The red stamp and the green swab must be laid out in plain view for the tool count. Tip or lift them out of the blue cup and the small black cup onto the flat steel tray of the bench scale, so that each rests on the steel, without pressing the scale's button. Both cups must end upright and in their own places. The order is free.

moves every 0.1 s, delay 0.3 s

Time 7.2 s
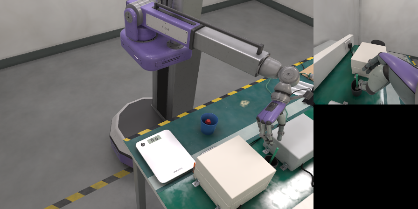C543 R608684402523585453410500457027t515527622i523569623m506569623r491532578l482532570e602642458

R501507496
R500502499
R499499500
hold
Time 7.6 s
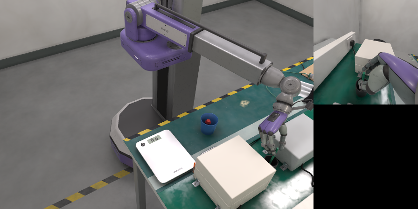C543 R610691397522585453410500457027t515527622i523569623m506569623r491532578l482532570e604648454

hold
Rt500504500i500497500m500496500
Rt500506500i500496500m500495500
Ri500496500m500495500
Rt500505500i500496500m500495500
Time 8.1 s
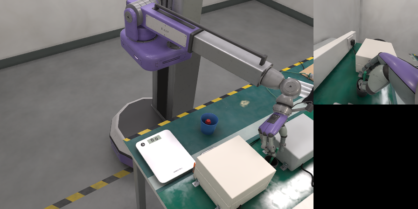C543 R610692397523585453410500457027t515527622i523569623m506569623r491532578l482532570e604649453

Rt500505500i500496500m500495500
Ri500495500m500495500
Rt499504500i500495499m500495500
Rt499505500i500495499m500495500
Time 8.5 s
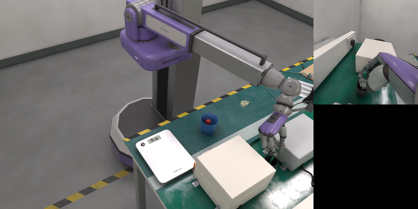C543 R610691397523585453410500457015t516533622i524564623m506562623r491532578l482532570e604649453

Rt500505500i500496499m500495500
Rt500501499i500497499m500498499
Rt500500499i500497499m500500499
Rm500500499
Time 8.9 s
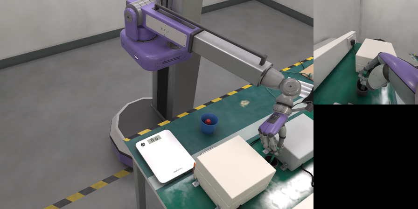C543 R610691397523585453410500457005t515538623i524558622m506557623r491532578l482532570e604649453

R498494500i500504501
R498485500
R497474501
R497466502
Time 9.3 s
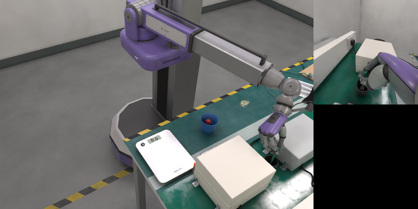C543 R610691397523585453410500457004t515537622i524555621m506557623r491532578l482532570e604649453

R497461502t500502500i500504501
R498461501t500503499m500498499r500499497l501500498
R499465499i500502500r500499496l501500497
R499474498t500503499m500497499r500499496
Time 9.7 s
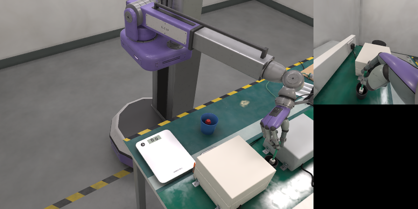C543 R610681397523585453410500457006t515538622i524559622m506557623r491532578l482532570e604642454

R499482498r500499497l501500498
hold
Rr500499498
hold
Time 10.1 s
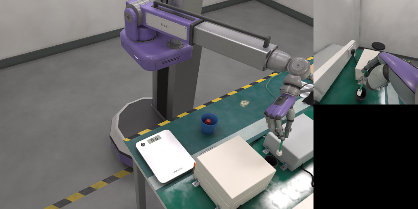C543 R610669397523586453410500457005t516539622i523562622m506557623r492531575l482532567e604630453

hold
R496496507501497502500
R492493515501494505500
R487491526502490508500
R484490533503487510500
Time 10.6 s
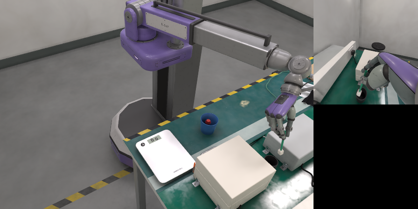C543 R610668397523585453410500457005t516539622i523562622m506557623r492530574l482532566e604628453

R481489535504485512500
R479489533504485513500
R476491530504485513500
R474493528504484513500
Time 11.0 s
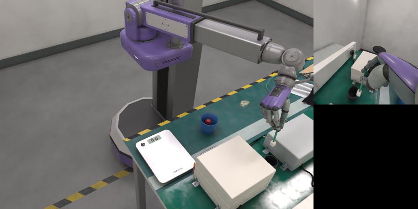C543 R606665406520589458416493446005t516539622i524562622m506557623r492530574l482532566e599626462

R471495525504484513500
R469498521504484513500
R465500517504484513500
R461502513504485513500
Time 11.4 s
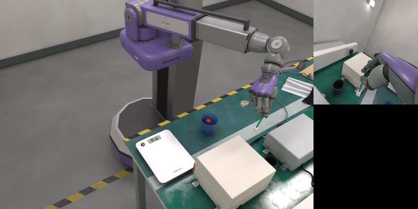C543 R597662418511594467432483428005t516539622i524562622m506557623r492530574l482532566e588624475

R459506508503485513500
R457509504503485513500
R456511499504484513500
R457512497504484513500
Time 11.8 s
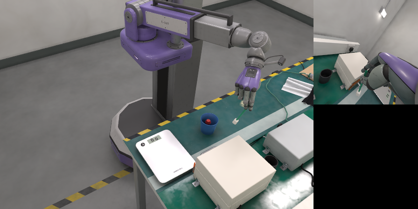C543 R583662426501596473453477415005t516539622i524562622m506557623r492530574l482532566e574624482

R457513495504485513500
R457514495504485513500
R455514496504485513500
R454514496503484512500
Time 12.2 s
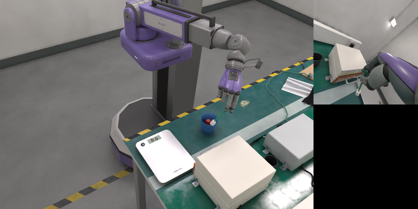C543 R566667426489597477478475406005t516539622i524562622m506557623r492530574l482532566e558628484

R454514496503484512500
R454515495503484513500
R455517494504485513500
R457520493504485513500
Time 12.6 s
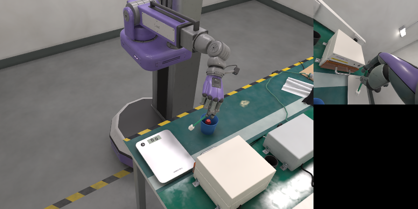C543 R549673425477595479502479402005t516539622i524562622m506557623r492530574l482532566e542632484

R461524490503485513500
R467526489503485513500t498502499l501500500
R475529487503486511500
R483529486503488510500
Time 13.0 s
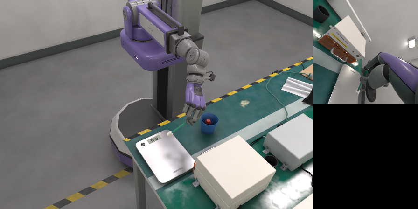C543 R531680422465591477527487405005t516539622i524562622m506557623r492530574l482532566e526637482

R491529488502491507500
R497527492501494505500
R500523497
R502518500500499501500
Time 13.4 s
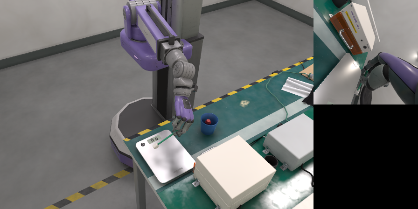C543 R520691417456586474546496411005t515539622i524562622m506557623r492530574l482531566e518646477

R503517502
R503517502
R503519502
R503518502t500502500
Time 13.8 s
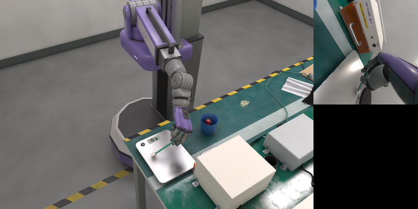C543 R519701415453584472551500414005t515539622i524562622m506557623r492530574l482531566e518654475

R503517502
R503515501
R502509501
R500503501500499500500
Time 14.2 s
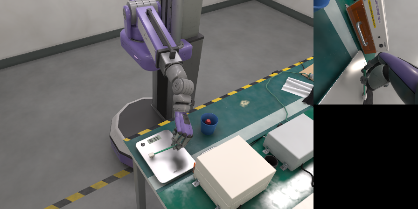C543 R521708415453584472551500414006t515539622i524562622m506557623r492530574l482531566e519660475

hold
R499499500
hold
hold
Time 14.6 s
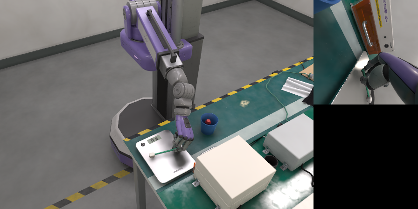C543 R522712415453584472551500414006t515539622i524562622m506556623r492530574l482531566e520663475

hold
R500499501
hold
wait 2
Rt500501499m500499499
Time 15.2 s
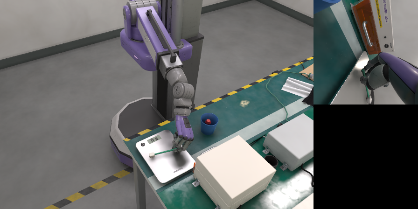C543 R522712415453584472551500414006t515539622i524562622m506556623r492530574l482531566e520663475

Rt501500500m500501500r500500499l501500500
Rt500499500i500501500r500500499l501500500
Rm500501500r500500501l500500501
Rt499499500i500502500m500501500r500500501l500500501
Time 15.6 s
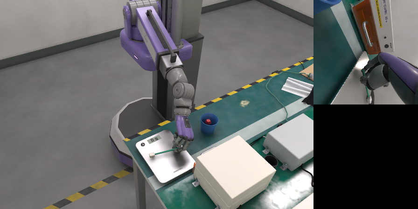C543 R522712415453584472551500414006t515538622i524562622m506557623r492530574l482531566e520663475

Rt500498500i500502500m500502500r499500500l500501500
Rt500493500i500506500m500506500r500500501l500500501
Rt500490500i500510501m500510500r500501502l500501502
Rt500491500i500509501m500509500r500501503l500501504
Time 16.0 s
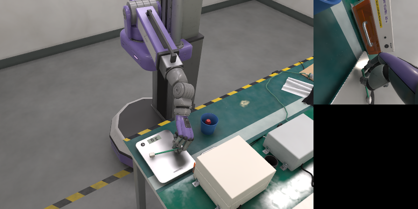C543 R522712415453584472551500414009t515537622i524563622m506558623r492530574l482531566e520663475

Rl500501502
Ri500501500l500500502
Ri500499500
R500495501i500498500r500500501
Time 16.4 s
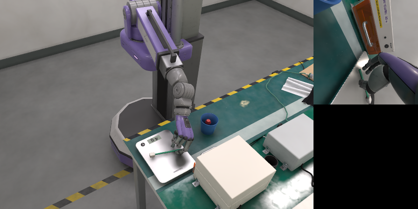C543 R522712415453584472551500414028t515528622i524573623m506568623r492531577l482532569e520663475

R500486502i500498500l501500501
R501476504i500497500
R503470506i500497500
R505470507
R505475506
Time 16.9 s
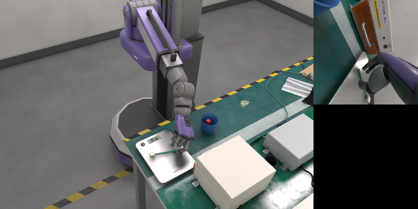C543 R522710416453584472551500414029t515527622i524572623m506569623r492531578l482532570e520661475

R504484504
R502492502
hold
hold
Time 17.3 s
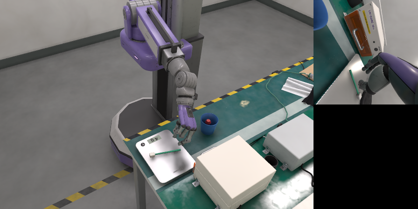C543 R524700418453584472552500414028t515527622i524569623m506569623r492531579l482532570e521653478

hold
Rt500496500i500505500m500497499
Rt500485502i498517500m499488495
Rt500473502i495527498m499477482
Rt500469500i495528496m499476473
Rt500478498i494519495m502481471
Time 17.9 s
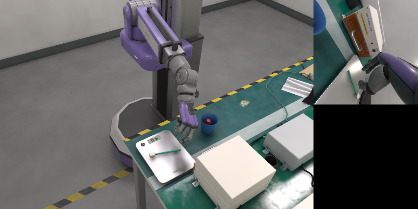C543 R525698418453584472551500414028t515526622i524570623m506568623r492531579l482532570e521651478

Rt500488498m502490481
Rm500495490
Rt500498499
R500499502501500499500t500501499i499498500
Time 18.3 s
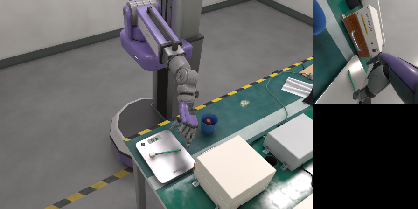C543 R525698418453584472551500414061t515495624i518600620m506542597r492531579l482532570e521651478

R505497506503500497500t500505500i499495502
R512494511505501495500t500508500i500493502
R521492520508501493500t500510500i500492502
R526491526511501491500t500511500i500492502
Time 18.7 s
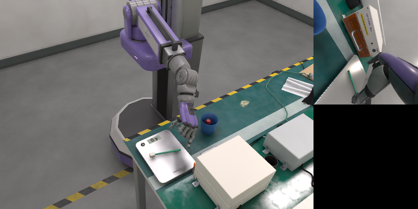C543 R525698418453584472551500414064t515491622i516603619m506537587r492531579l482532570e521651478

R531491530513501489500t500511500i500493502
R534492531514502488500t500511500i500494501
R535495531514502489500t500509500i500493501
R536497530513501489500t500507500i500491501
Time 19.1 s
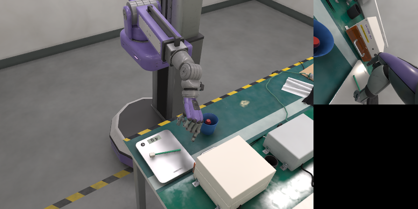C543 R532696425461590481551504414049t515501622i515594621m506537587r492531579l482532570e525646480

R534500529512501490500t500505500i500490501
R530503527511501491500t500504500i500489500
R523505522509501493500t500504500i500489500
R517505516506501495500t500505500
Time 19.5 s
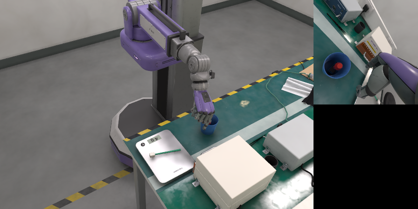C543 R547694438475597498550512414033t515513622i515585623m506537587r492531579l482532570e531641483

R509503509503500497500t500506500i499495500
Rt500507500i499496500
R500499501501500499500t500503500i500498500
Rt500500499i500495499m500499498r500500498l500500499
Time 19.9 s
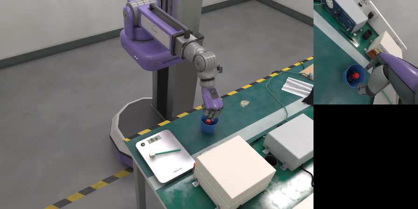C543 R558696447484598510550517415021t515518622i516572623m506537587r492531579l482532570e535641485

Rt500501500i500499500m501500500r500500499l500501500
R499504500i500499500
R498511499499500499500t500504500i500499500m500499499r500500498l501500499
R498517499498500499500t500503499m500499497r500499497l501499498
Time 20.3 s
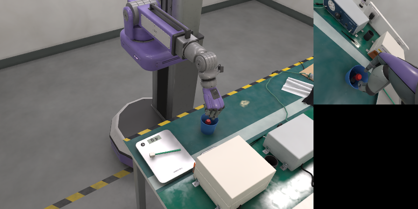C543 R559696448485598511551517415014t515523622i515568623m506536587r492531578l482532570e536641485

R498519500t500502500i500501500m499500500r500500501l500500501
R499518501m500501501r500500501
R499517500
R499513500
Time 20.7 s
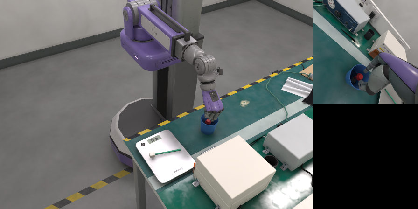C543 R559700447486598510551516415010t515526622i515566623m506536585r492531577l482532569e535645486

hold
hold
R499501501i500502500
Rt500498500
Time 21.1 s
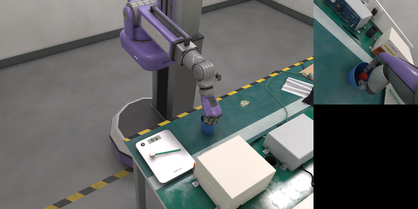C543 R558707447486599510551516415010t515527622i515567623m506537586r492531578l482532570e535650486

hold
Rt500497500i499504500
Ri499504501
Rt500496501
Rt500498501
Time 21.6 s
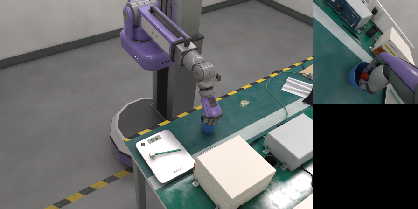C543 R558707447486599510551516415008t515529622i515566622m506537586r492531578l482532570e535651486

Rt500502501i500498500
Rt501505500i501495499
Rt500505500i501494499
Rt500501500i500501500
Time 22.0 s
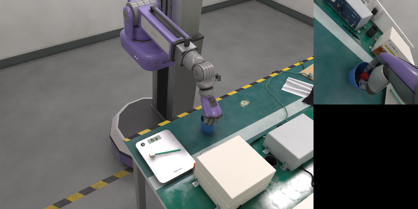C543 R558707447486599510551516415010t515528622i515568623m506537586r492531578l482532570e535651486

R499493500t500506498i500496500m500499499r500500499l501500500
R499486499t501512496i501490498m500498496r500499496l501499496
R499476499t501515495i502484497l502499496
R499467500t502514495m500498496r500499496
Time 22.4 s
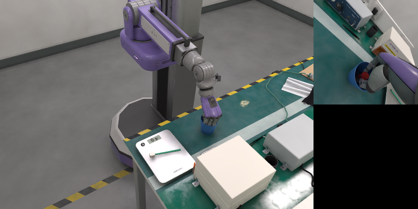C543 R558707447486599510551516415006t515530622i515566622m506537586r492531578l482532570e535651486

R499463500m500498496r500499496l502500496
R499462500t502515495m500499496r500499496l501500496
R499469500t502516494i502488497m500499496r500499496
R499476501m500499496r500499496l501499496
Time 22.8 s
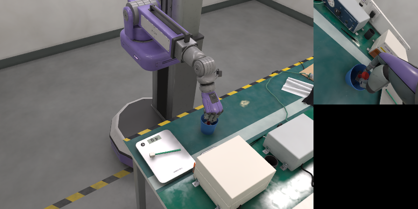C543 R558699447486599510551515415003t515531622i516564622m506535583r492530575l483531566e535644486

R499486501m500499496r500499496l501500496
Rm500499496r500499496
R499498500m500499496r500499496l500500498
Rm500499496r500500496l500500498
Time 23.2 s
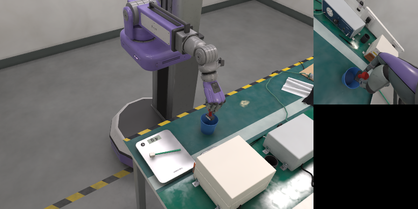C543 R558687447486599509551515415002t515531622i516564622m506533578r492529571l483531562e535634486

hold
R497499498m500500497
R491497491
R483495482r500501498
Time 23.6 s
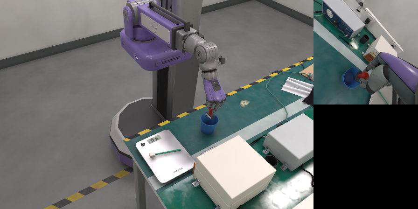C543 R558685447486599510551515415001t515532622i516564622m507532573r492528566l483531558e535633485

R474493473
R467493467
R461493462
R457495459
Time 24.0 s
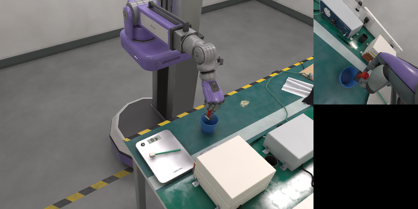C543 R555685443486599510551516415002t515532622i516564622m507532570r492528565l483531557e533633482

R456498457
R457502458
R458507460
R459512462
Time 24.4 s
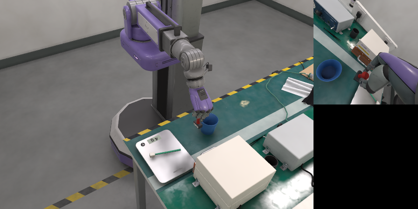C543 R541682429486599510551516415001t515532622i516564622m507532570r492529564l483531556e521631469

R462517463
R466521465
R471524471
R477524477
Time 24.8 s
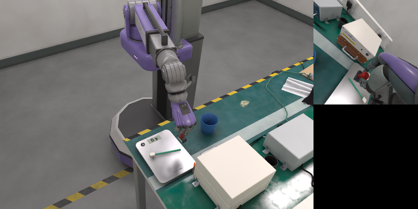C543 R524685413486599510551516415001t515532622i516564622m507532570r492529564l483531556e508633454

R484524484
R491522490
R496520496
R499515499
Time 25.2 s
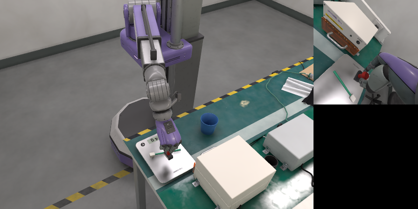C543 R512695400486599510551516415001t515532622i516564622m507532570r492529564l483531556e498640442

R500508500
R500502501
hold
hold
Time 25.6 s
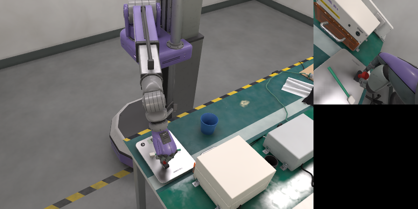C543 R510703398486599510551516415001t515532622i516564622m507532570r492529564l483531556e497648439

R500500501
R500501501
R500501501
Rt503514495r499500498
R500500500
